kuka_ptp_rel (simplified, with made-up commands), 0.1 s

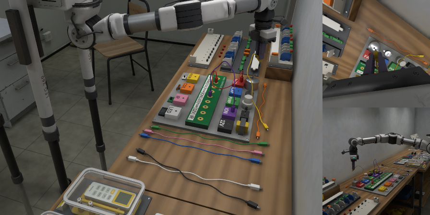R joints -1 103 -101 55 -75 85 15, 842 323 166, 6 3 -100, 64 -76 2, 11. Torso joints 642. Base. Camera 799 -908 677, -25 80 -55, 95 30 0

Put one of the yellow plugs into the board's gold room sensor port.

PTP_REL {A1 0.88, A2 0.37, A3 -0.22, A4 2.03, A5 1.93, A6 3.32, A7 3.96}
GRIP(0.0)
